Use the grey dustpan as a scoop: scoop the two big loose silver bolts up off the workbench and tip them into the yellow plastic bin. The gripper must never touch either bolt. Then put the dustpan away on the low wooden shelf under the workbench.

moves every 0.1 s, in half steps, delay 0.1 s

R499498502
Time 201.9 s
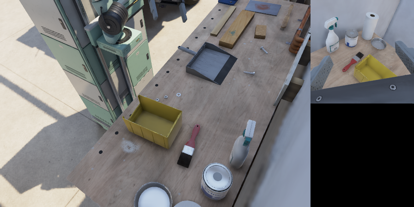C552 R504614437513538408412462472110e424548503

R501500502
R502510508504500499500
R509524514511500496500
R513542523519500492500
R519560534526502490500
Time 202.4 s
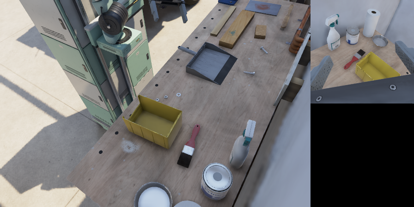C552 R505617438513542410411465470110e424548503

R522580545534504488500
R525594561543506485500
R527606575549510483500
R528612592554514479500
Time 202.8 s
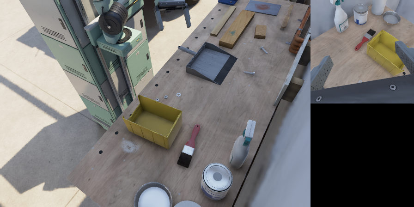C552 R509632447515560421408480467110e430548502

R526618607561522479500
R525618622564528478500
R524616635568534477500
R524612645568542477500
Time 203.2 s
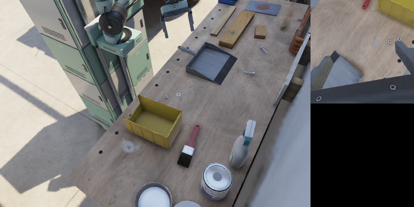C552 R514654467515583447402504479110e440548500

R521602652569550479500
R522596654568558481500e578514510
R523586650564566483500e577516518
R525578643560572484500e579520526
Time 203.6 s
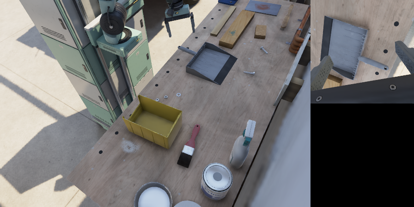C552 R518673495516597481403519517110e454549499

R525568628556578485500e577522527
R526564613550582487500e574526532
R527560594542586487500
R527558575536588487500
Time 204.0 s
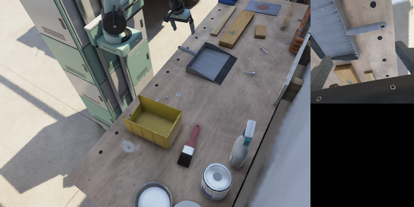C552 R523686518522597505427513568110e468554505

R523554556529586487500
R521552535523584487500
R515550516515582487500e553536544
R510546499509578487500e548538546
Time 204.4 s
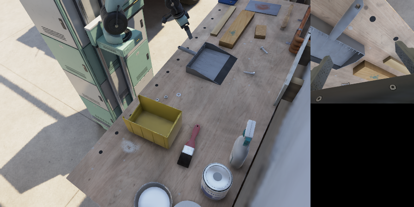C552 R528697527534594507476502597110e480560513

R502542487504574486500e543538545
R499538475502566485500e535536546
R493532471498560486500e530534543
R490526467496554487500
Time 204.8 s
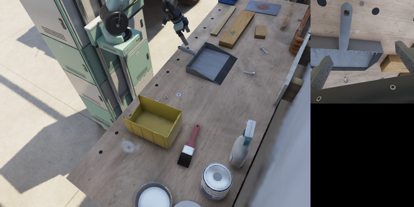C552 R528705524542590491523499597110e489567522

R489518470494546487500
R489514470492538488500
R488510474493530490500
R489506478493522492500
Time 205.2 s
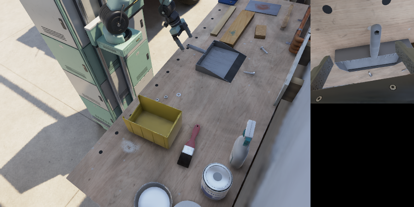C552 R527709519544586475550500587110e493573529

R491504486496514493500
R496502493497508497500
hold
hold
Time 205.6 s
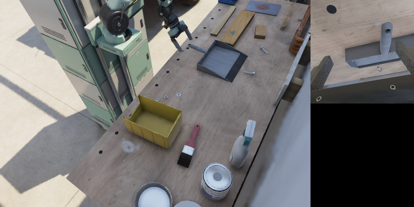C552 R525710516544584469558500582110e494575532

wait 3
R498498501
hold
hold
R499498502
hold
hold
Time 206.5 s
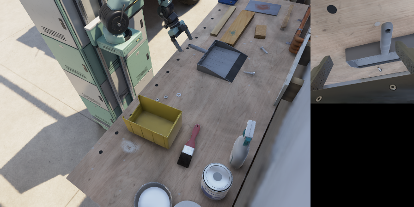C552 R525709516544584469558500582110e494575532

R516490504500500500479
R535484506500500500462
R562488510
R573498513
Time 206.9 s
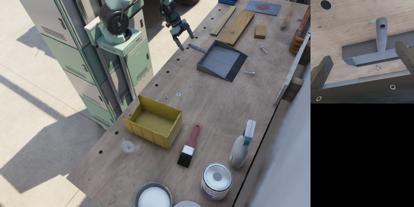C552 R529708517544584469558500582110e493574532

R566508511
R545510509499498498500
R522508504
hold
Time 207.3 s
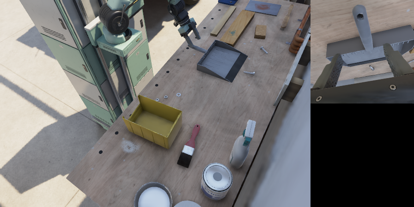C552 R541709519545584469557500582072e495576533

hold
hold
R511516495500500500496
R524536489500500500489
R540560481
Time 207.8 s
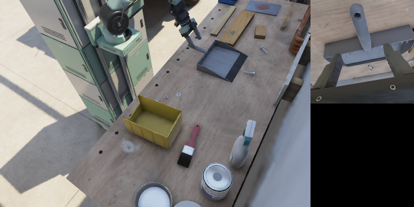C552 R542710518545584469557500582072e496578533

R545568478500500500486
R542562479
R532550482500498500497
R523538487
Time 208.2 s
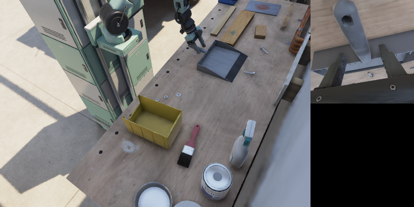C552 R550722515544584469557500582058e507589531

R515532489
R508518493
R503508497
hold
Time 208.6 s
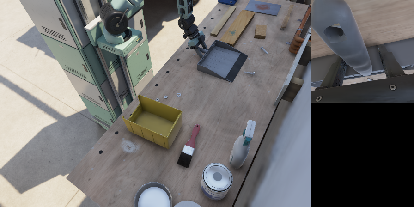C552 R553728512545584469556500583055e512595530

hold
hold
R498498501500500500460
R498498501500500500460
R498498501500500500460
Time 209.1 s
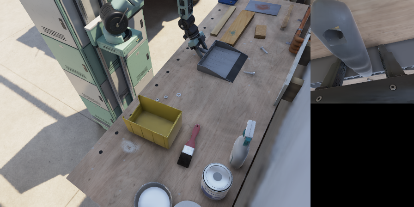C552 R553729512545584469556500583055e512595529

R498498501500500500460
R498498501500500500479
hold
R495496491500496500500
R487490477501490504500
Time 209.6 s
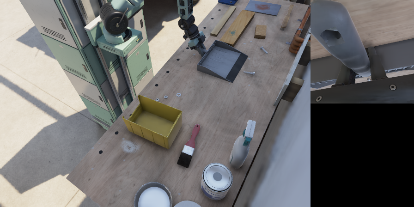C552 R553729512545584469556500583022e512595529

R475480453504480507500
R464472431505470511500
R457468415504462511500
R458466410504460511500
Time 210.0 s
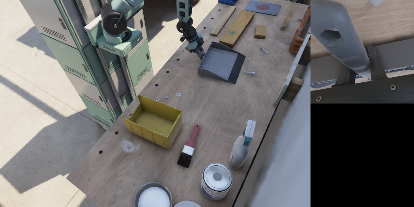C552 R549725503544587479543500590022e513590517

R463466407504458511500
R475468403504458511500
R488472399502456512500
R500476398500456513500
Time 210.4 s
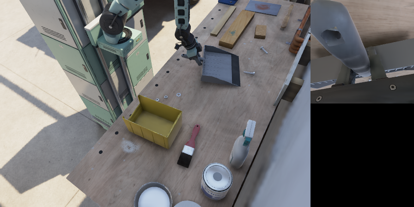C552 R543720485540591494515500599022e508582490

R512480402499456511500
R524484415500462506500
R545490440499472504500
R568498475499486498500
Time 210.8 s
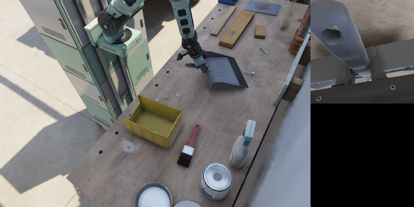C552 R546717468534594505487500599022e499580466

R583504506
R589508517500500492500
R589506517500502494500
R588508515500502492500
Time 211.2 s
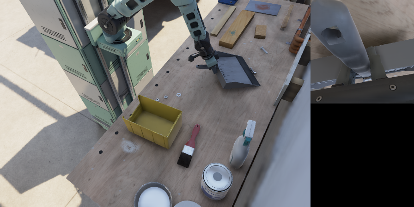C552 R561718467536593506484500599022e502585462

R589506517502500493500
R589508517501500491500
R579504513
R560504513500500494500
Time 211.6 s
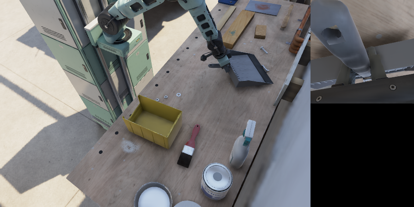C552 R578720470539592506485500599022e509592464

R538500509
R518498505
hold
hold
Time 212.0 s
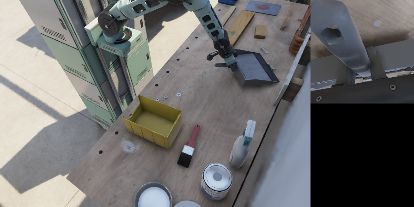C552 R585720471540591507484500599022e512597466

hold
R499496502
R499496502501500496500
hold
R499496502
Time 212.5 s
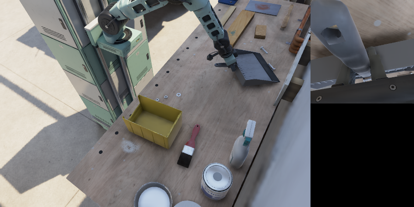C552 R585720471541591506484500599022e512597466

hold
R499496502
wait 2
R489486518500506500500
R478476538501514504500
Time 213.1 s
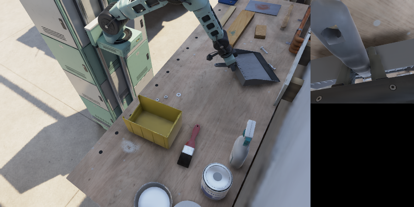C552 R585720472541591507484500599022e512596466

R461460571500526508500
R448452591501536510500
R442442612500542513500
R446440617502546512500
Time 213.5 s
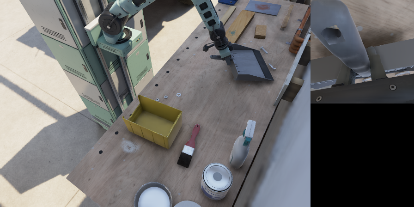C552 R579715482537593501500499600022e511588483

R465444626502546514500
R491450628504546513500
R518458633507544515500
R537462633508542512500
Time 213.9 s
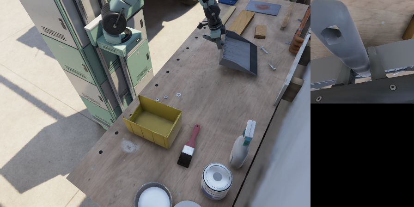C552 R572704507525596492533499594022e504580519

R543466635510542512500
R545468633508540512500
R545472626508540512500
R545482614507536510500
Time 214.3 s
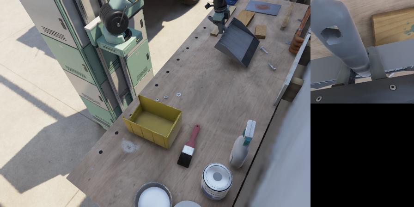C552 R579699529514599492556499583022e505586531

R542508577506526505500
R543534537502518499500
R549548502496514493500
R557548482490514488500
